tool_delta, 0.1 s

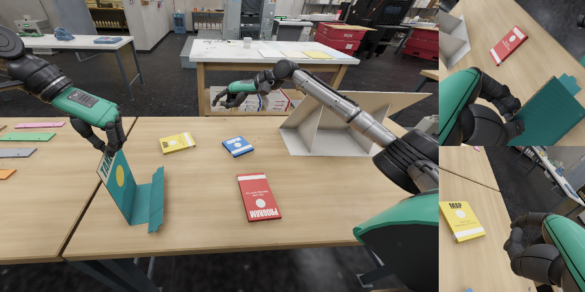R 49 309 548, -21 97 13, -84 -25 48, 0, tips 33 78 94, 29 110 121, 6 41 64, -10 38 59, -22 38 55. L -243 273 294, -5 100 2, -100 -5 -1, 0, tips 16 -39 124, 24 -53 125, 8 -49 124, -10 -43 56, -22 -42 51. Base. Camera 493, 2 66 76, 100 -3 0

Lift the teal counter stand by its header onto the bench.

R537498536497505482500t500500500m500500500r500500500l500500500 L500501503500500500500t499485494i499506498m497509495r500500500l500500500 B500500500
